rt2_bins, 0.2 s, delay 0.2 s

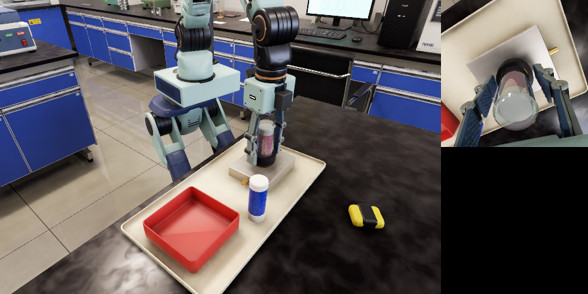R 526 -129 66, 0 1 -100, -1 100 1, 68. Camera 905 -546 445, -67 50 -55, 61 79 -1

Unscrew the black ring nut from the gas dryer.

0 128 128 128 128 129 48 130
